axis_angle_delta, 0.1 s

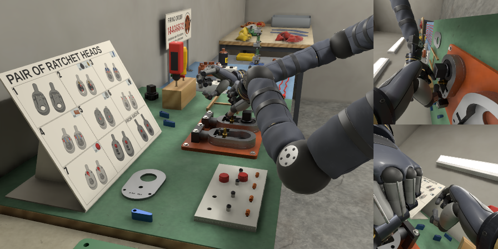R 626 -203 107, 59 64 -50, 34 37 87, 4, tips 17 33 106, 18 61 108, 7 44 74, -10 40 66, -21 39 59. L 527 -190 51, 64 -18 -74, 16 98 -10, 4, tips 18 -33 106, 18 -61 108, 7 -43 74, -10 -40 65, -21 -39 58. Base. Camera 303 824 422, 31 -88 -37, -94 -33 0

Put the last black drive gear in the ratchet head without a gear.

right position: 0.0 0.0 0.0; thumb: 0.0 0.0 0.0; index: 0.0 0.0 0.0; middle: 0.0 0.0 0.0; ring: 0.0 0.0 0.0; little: 0.0 0.0 0.0
left position: 0.0 0.0 1.4; rotation: 0.96 0.27 0.03 0.1; index: 0.0 0.0 0.0; middle: 0.0 0.0 0.1; ring: 0.0 0.0 0.0; little: 0.0 0.0 0.1
